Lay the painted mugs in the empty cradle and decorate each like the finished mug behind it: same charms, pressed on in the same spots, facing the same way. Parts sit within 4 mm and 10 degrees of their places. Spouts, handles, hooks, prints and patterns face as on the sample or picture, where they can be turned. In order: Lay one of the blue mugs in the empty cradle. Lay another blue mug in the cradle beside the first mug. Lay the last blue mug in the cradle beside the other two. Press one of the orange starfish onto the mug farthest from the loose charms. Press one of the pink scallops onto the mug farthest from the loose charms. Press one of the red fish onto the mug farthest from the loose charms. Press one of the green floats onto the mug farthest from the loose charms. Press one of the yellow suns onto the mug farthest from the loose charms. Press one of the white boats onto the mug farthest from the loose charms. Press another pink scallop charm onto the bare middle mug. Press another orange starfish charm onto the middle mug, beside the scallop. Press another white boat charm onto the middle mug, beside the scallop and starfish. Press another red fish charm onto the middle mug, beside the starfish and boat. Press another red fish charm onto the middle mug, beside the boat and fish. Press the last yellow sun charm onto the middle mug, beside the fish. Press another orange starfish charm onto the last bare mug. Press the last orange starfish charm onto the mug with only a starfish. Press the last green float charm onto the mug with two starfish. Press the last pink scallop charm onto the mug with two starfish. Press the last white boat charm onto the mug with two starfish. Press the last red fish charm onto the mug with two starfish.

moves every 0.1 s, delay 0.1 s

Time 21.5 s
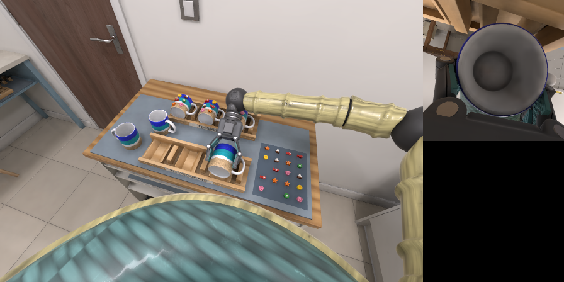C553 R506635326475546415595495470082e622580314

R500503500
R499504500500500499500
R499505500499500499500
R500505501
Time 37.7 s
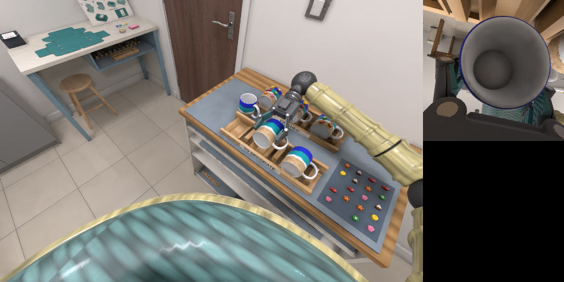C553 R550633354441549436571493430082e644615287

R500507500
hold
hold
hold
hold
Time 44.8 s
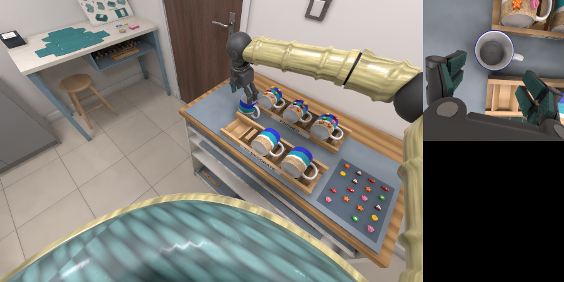C553 R533630408524596516556499417094e611562320

hold
R500500500
hold
hold
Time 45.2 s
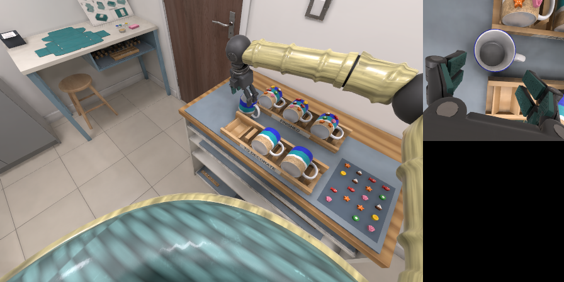C553 R534630408524596516556500417094e611562320

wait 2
R500504501
R501509502
R502518504
R503525505
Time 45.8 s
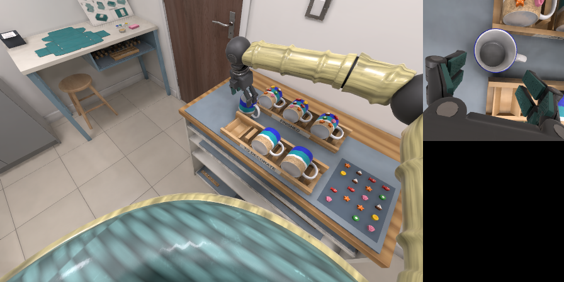C553 R534633409524596516556500417094e611564320

R504528505501500498500
R505526506503500497500
R505522505504500495500
R506518504504500494500
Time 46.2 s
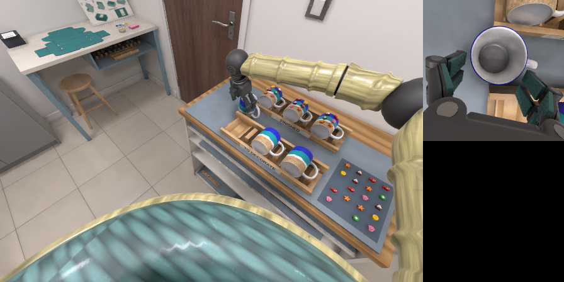C553 R536645411527595518556500417094e609568322

R506517504505500493500e494506504
R506516504505500493500
R505513503504500494500
R503509502503500496460
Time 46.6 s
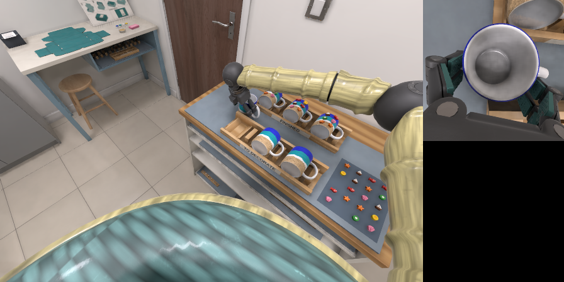C553 R538652413536590524556500417094e607570323

R501504501502500498460
R500501501501500499460
R501500500500500500460
R500499500500500500490
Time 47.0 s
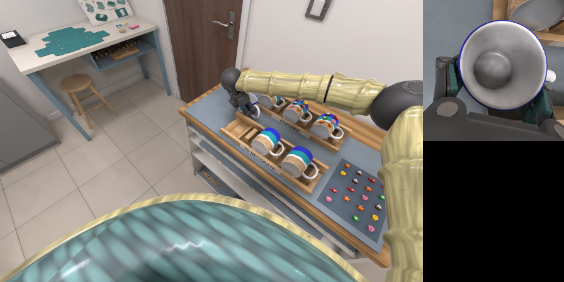C553 R539654413539588527556500417082e606570323

R500494500500500500490
R500487500500500500490
R500475500
R499463499
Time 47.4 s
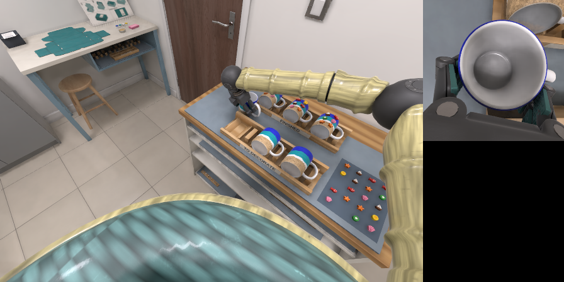C553 R539649413539588527556500417082e607567323

R498453497498500502500e505479495
R497449493494499505500
R495454486487499512500
R493462480481499519500
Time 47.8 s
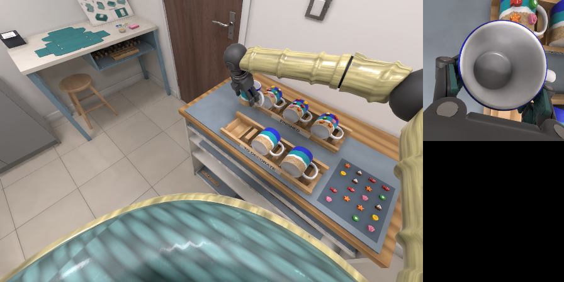C553 R538629410530594518557498418082e610559320

R492474477477498523500
R491484477476498523500e511526497
R490491477476498523500e508533499
R490494476476498524500e507534498
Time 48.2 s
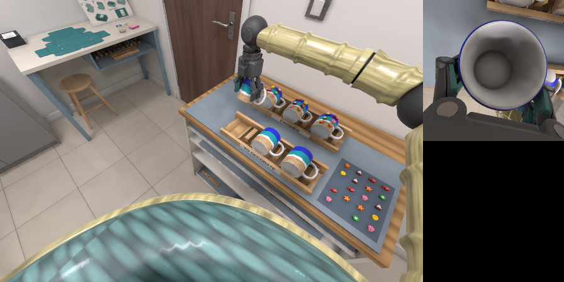C553 R534621400497599485561490422082e615568318

R491495476476498525500e507534498
R491496476477498526500e507525497
R491497476478499526500e507525496
R490501475478499526500e506540495
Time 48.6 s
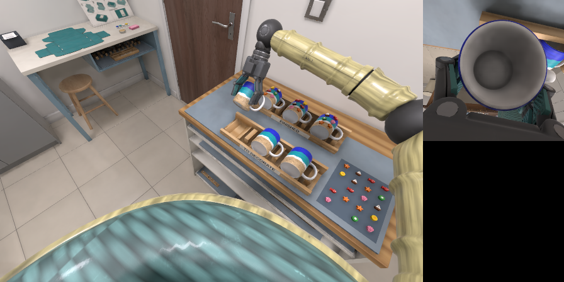C553 R530619390464581454567489427082e619580317

R491508477479499527500
R492518479480500525500
R495529485485500517500
R497533492492500509500
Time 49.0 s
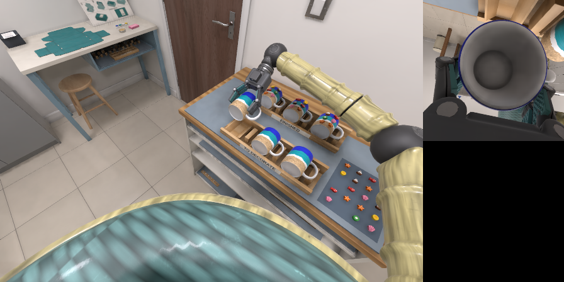C553 R527625382442550436571492430082e620601313

R498527497
R499517499
R500507500
hold
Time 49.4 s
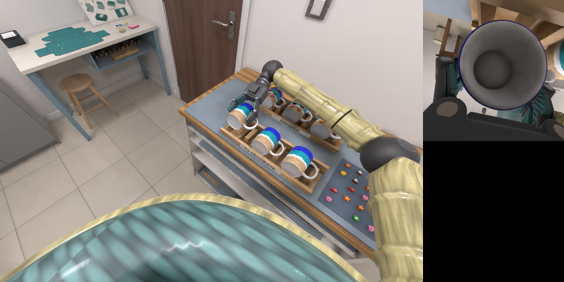C553 R527634381441547435571493430082e619607312

hold
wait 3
R500499499500500501500
hold
R500499500
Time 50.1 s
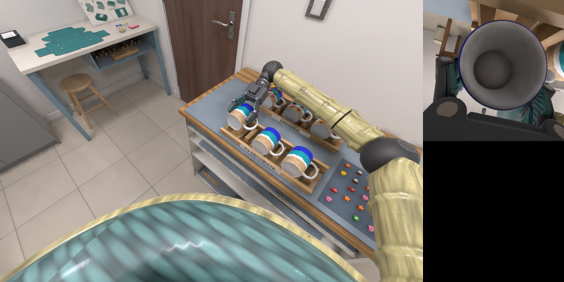C553 R527634381440547435571493430082e619607312

hold
hold
hold
R500500500
R500501500
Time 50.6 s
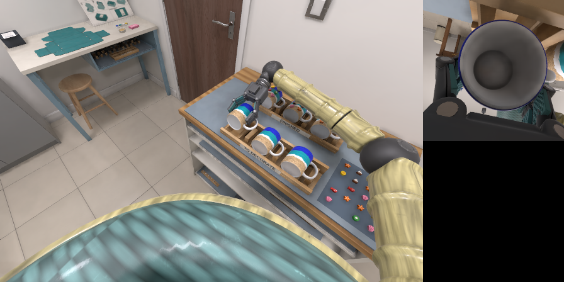C553 R527634381440547435571493430082e619607312

R500503501
R500504501
R500504500500501501500
R499504499
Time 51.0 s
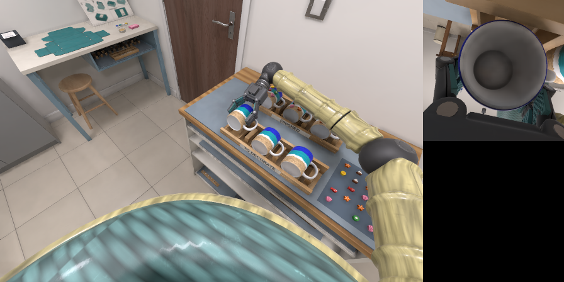C553 R527636381440546435571494430082e619608312

R500505500
R500505501
R501504501
R502503502
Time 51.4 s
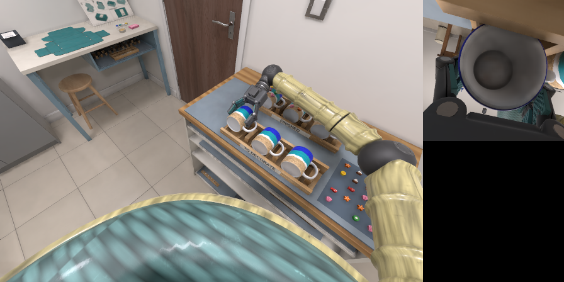C553 R527638381439546435571494429082e619609312

R503503503
R499499500
hold
hold
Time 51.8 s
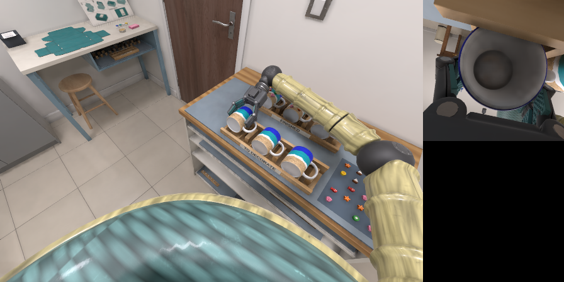C553 R527638381439546435571494429082e619609312

R500499499
hold
hold
R500500500
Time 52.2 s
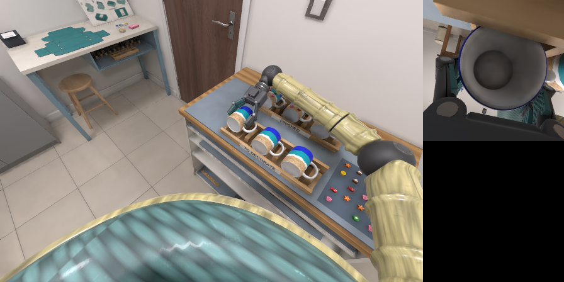C553 R527638381439546435571494429082e619609312

R499502499
R499504499
R499504499
R499504500
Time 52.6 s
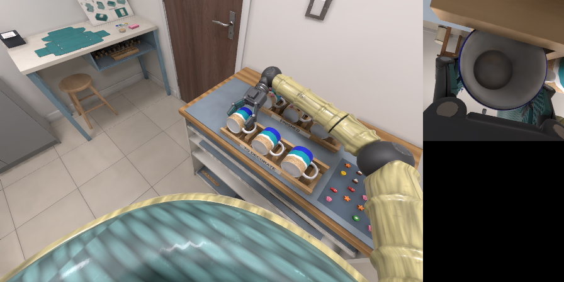C553 R526640381439546435571494429082e619610312

R500505500
R500505500
R500505500
R500505499
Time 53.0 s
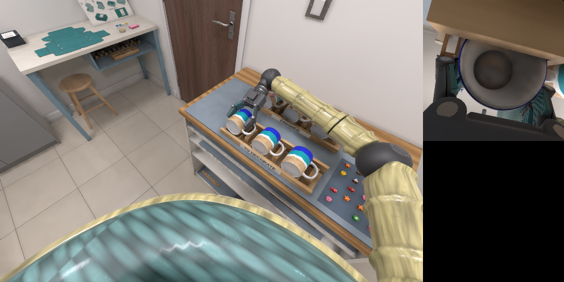C553 R526642381439546435571494429082e618611311

R500505499
R500499500
hold
hold
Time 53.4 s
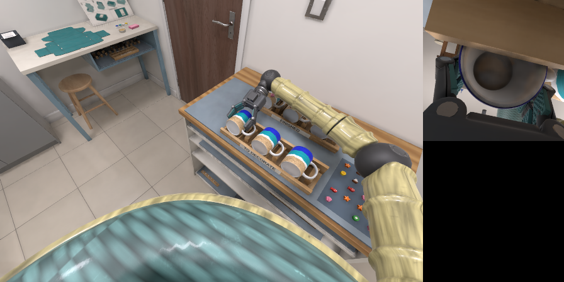C553 R526643381439546435571494429082e618611311

hold
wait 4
R501499501
R502499502
R503498503
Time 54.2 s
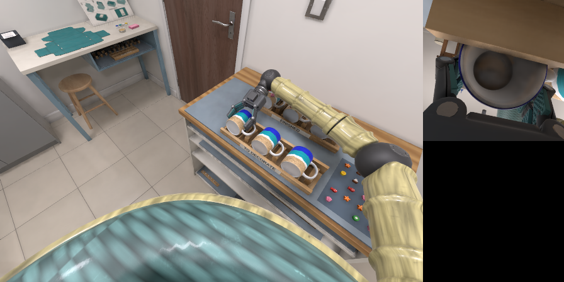C553 R527643381439546435571494430082e618611312

R500499500
hold
hold
hold
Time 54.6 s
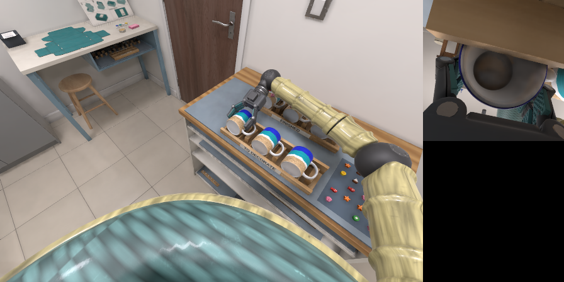C553 R527643381439546435571494430082e618611312

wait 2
R500500500
R499501500
R499503499
R499504499
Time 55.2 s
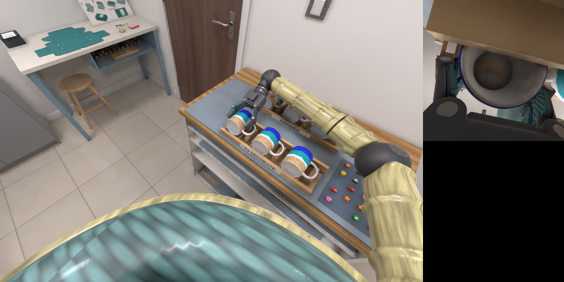C553 R527643381439546435571494429082e618612312

R499505499
R499505499
R499505499
R500499500
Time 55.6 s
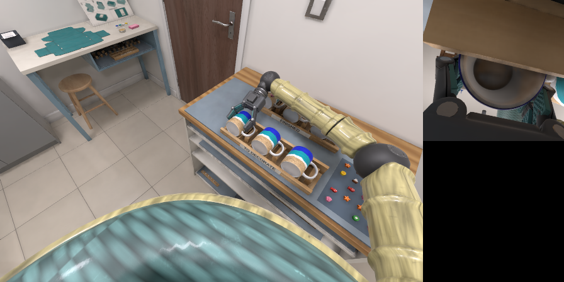C553 R526645381439546435571493430082e617613312

hold
hold
hold
hold
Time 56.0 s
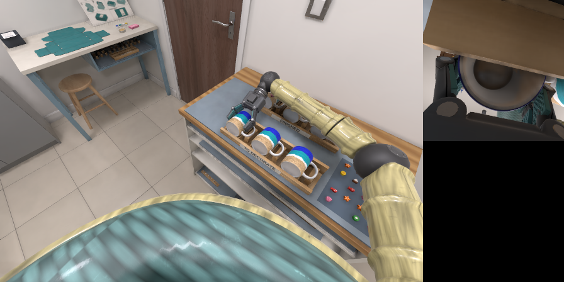C553 R526645381439546435571494429082e618613311

hold
R500499500500500500510
R499500499500500500509
hold
hold
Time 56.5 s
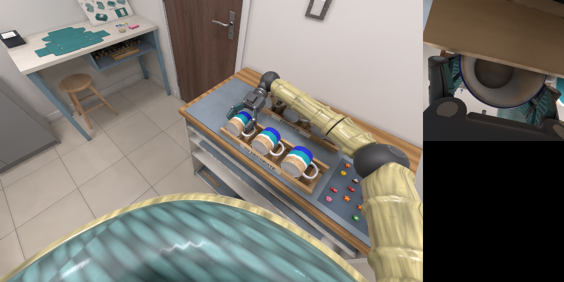C553 R526645381439546435571494429091e618613311

hold
R501496501
R501491501
R502481502
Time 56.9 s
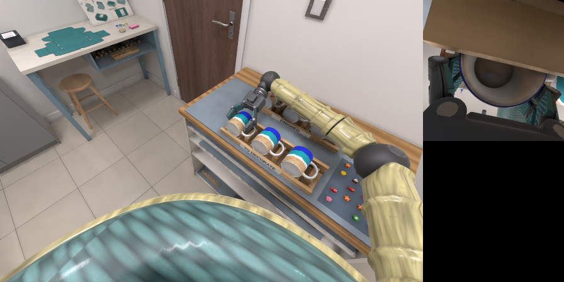C553 R527644381439546435571494429091e618612312

R503471503
R505459505
R506452504
R516454499503500498500
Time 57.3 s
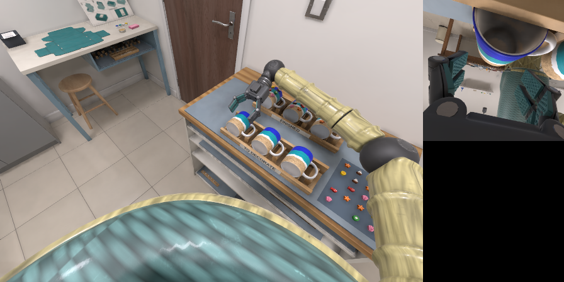C553 R529628383439546436570494429091e620604313

R529464492506500495460
R541477486509500492460
R547491481511500491460
R549500478511500490463
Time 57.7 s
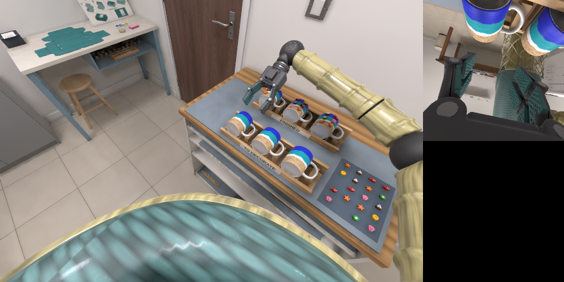C553 R545617378445560443570496428048e633593304

R549502478511499489500
R549502478511499489500e536473465
R549501478511499489500e536467461
R550501478512499489500e534472459
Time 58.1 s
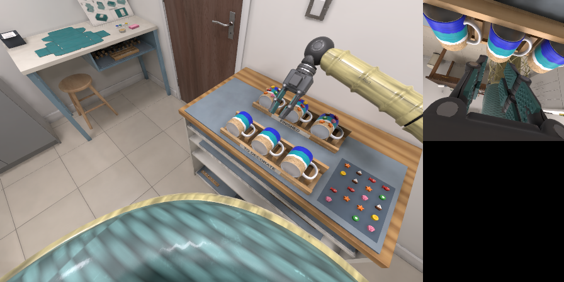C553 R566619368456577454570497428032e650583289

R550502478512499489500
R550502478511499489500
R549501479511499489500
R549502478511499489500
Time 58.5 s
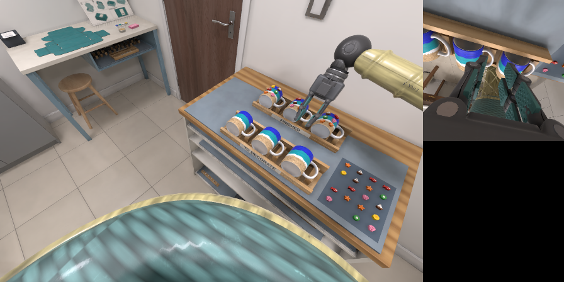C553 R588619359470590469570499429032e662575270

R549501478511500489500e523492453
R550501478511500489500e521494452
R549502479511499489500e518497454
R548506479511499489500
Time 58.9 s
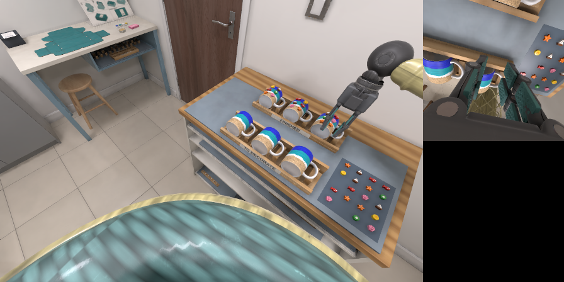C553 R609620350485598485570500429032e671573250

R547512479510499490500
R544521481508500491500
R538530484507500493500
R530540487505500495500e506518471
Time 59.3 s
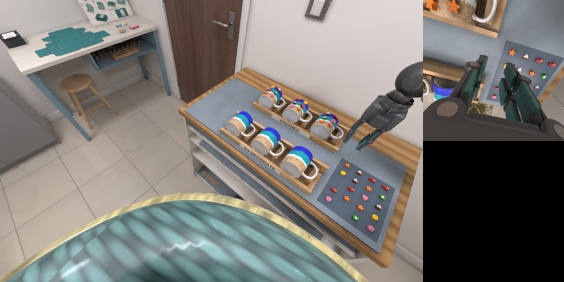C553 R628629342497600498571500429032e676575231

R523546490e504520478
R517546493
R512541495500500499500
R508529497
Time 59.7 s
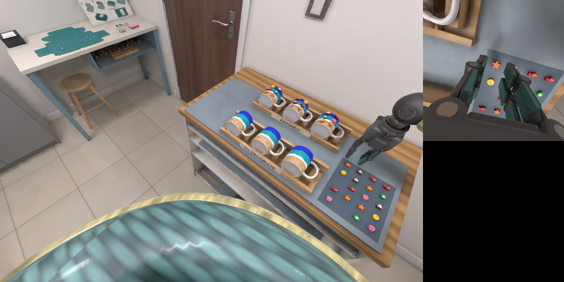C553 R637648338499600500571500429032e677581224

R504519497e500511496
R502509499e500508497
Re500503499
hold
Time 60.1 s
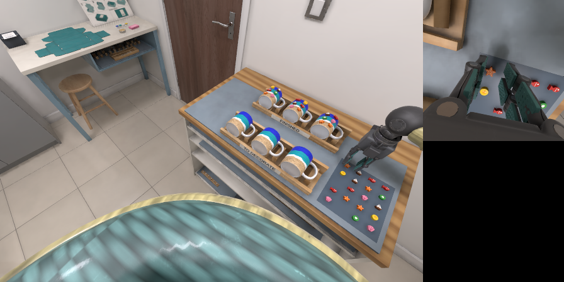C553 R638654337500600500571500429032e677585223

hold
hold
hold
R500500501
R500502502
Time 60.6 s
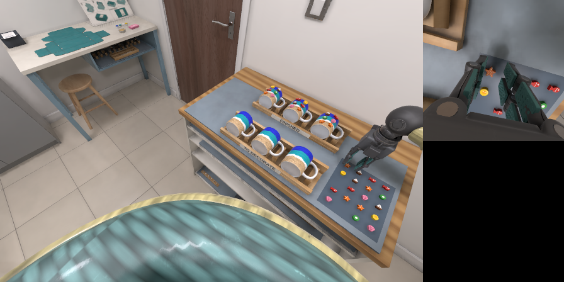C553 R638654338500600500571500429032e677585223

R501503504
R501503505
R501503504
R500504503
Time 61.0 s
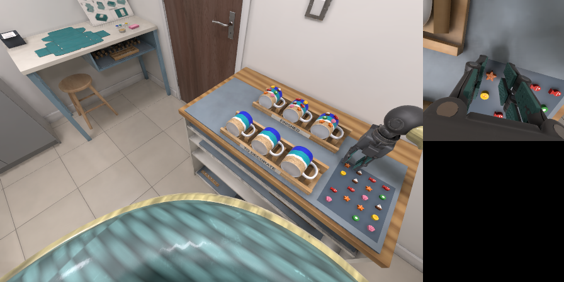C553 R639655339500600500571500429032e677585225

R500505502
R500505501
R500505500
R499505500
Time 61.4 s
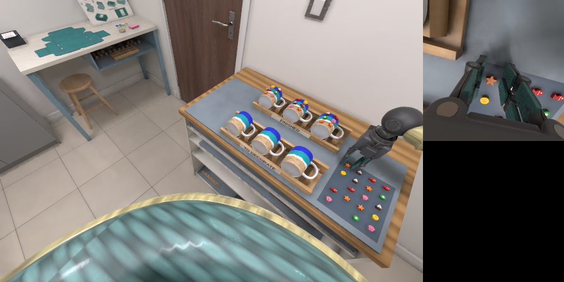C553 R639657340500600500571500429032e677586226

R499506500
R499500500
hold
hold
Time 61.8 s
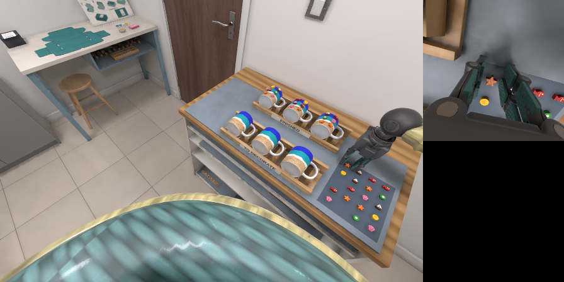C553 R639658340500600500571500429032e677586226

R500500500
hold
hold
R500500500500500500468
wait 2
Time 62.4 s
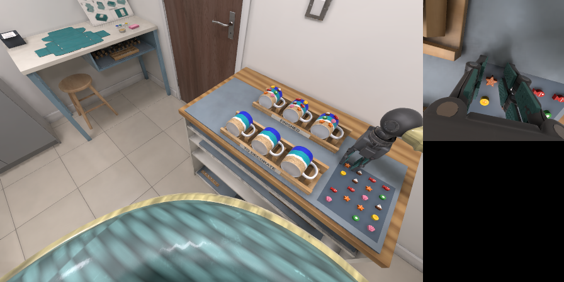C553 R639658340500600500571500429027e677586226

hold
hold
R499496500
R499491500
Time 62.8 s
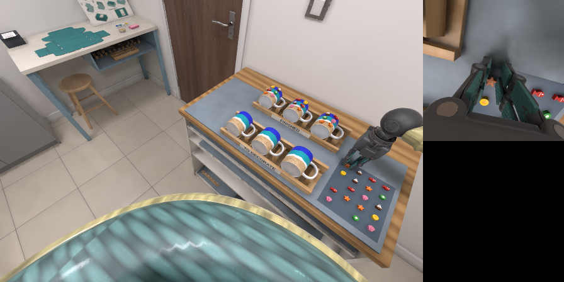C553 R639658340500600500571500429019e677586226

R497480501
R493469503
R487460505
R481455507e498486513
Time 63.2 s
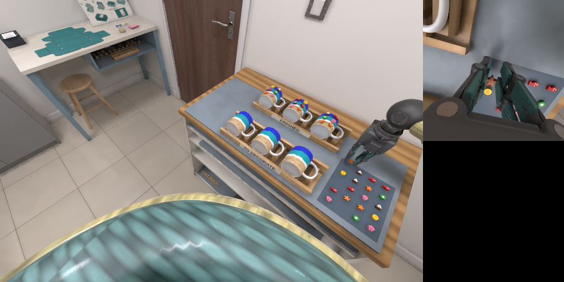C553 R636646341500600500571500429019e677580227

R473455511499500500500
R465460514498500499500
R458471516497500498500
R453482518497500497500e488489544
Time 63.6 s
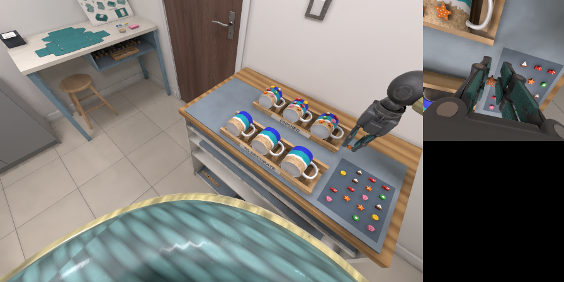C553 R622629346502600498571497429019e675573239

R450492520497500497500e484494550
R449497520496500496500e482494551
R449500520496500496500e479496552
R448501520497500497500
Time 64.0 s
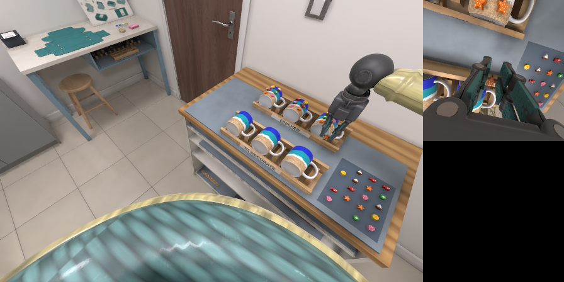C553 R600627354508599492570489430019e667571260

R448501520497500497500
R449500520496500497500
R448500520496500497500e466482549
R449500520497500496500e463477547
